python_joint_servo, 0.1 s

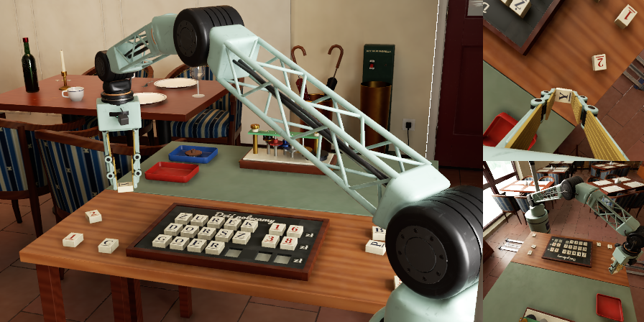R joints 35 64 46 0 69 25, 906 -602 71, 1 0 -100, 87 50 1, 43. Torso joints 12. Base. Camera 79 854 690, 29 -90 -33, -95 -30 -2
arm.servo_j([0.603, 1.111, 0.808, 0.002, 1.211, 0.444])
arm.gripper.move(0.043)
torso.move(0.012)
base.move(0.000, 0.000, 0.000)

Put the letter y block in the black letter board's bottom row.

arm.servo_j([0.605, 1.016, 1.011, 0.000, 1.116, 0.346])
arm.gripper.move(0.033)
